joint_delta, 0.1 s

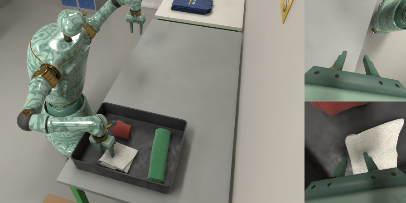R joints 135 71 -114 91 -117 99 -95, 574 -470 25, 12 -3 -99, 99 -11 12, 50. L joints 158 65 -106 110 -115 140 -96, 461 332 203, -1 0 -100, -100 -1 1, 51. Torso joints 121. Base. Camera 952 -1039 1063, -18 67 -72, 96 27 1

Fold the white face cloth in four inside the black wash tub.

R498498499500500500501488 L500499500499500500500500 B500500500
